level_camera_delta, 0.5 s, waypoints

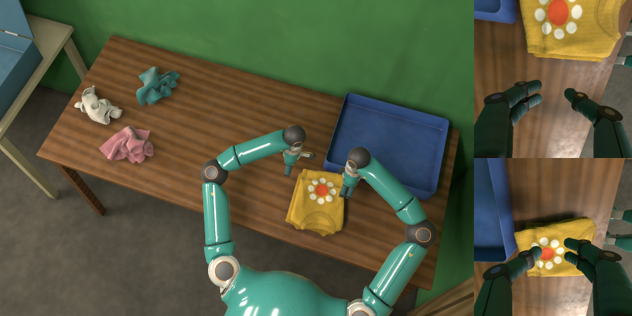R 345 1579 682, 0 100 0, -28 0 -96, 32, tips 0 -25 145, 12 24 146, -12 24 147. L 144 1580 770, -1 100 1, -28 0 -96, 33, tips 0 26 146, 12 -25 147, -12 -24 147. Base. Camera 1775, -3 89 46, 100 3 0

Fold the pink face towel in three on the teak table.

R499500500500500500499t500500500i500501500m500500500 L499500500500500500499t500500500i500500500m500500500 B502519500
